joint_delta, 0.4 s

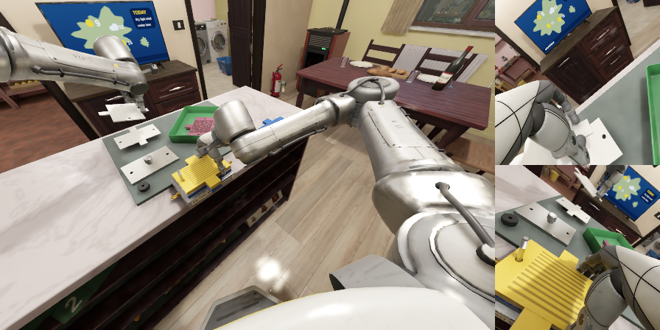R joints 79 53 -79 136 46 -73 83, 545 -37 64, 0 3 -100, 91 41 1, 92, tips 10 -4 133, 25 104 136, 7 105 135, -11 105 131. L joints 113 37 -122 73 88 -52 82, 853 174 144, 2 4 -100, -94 -35 -3, 10, tips 17 -33 123, 19 -69 125, 7 -49 68, -11 -46 61. Torso joints 626. Base. Head -19 46. Camera 133 -27 465, 66 -22 -72, -32 -95 0

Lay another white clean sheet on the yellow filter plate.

R499501500499500502499503t500499500i500502500m500502500r500503500 L548585509697420562495490t501485494i502514493m500500500r500500500 B500500500 E500500
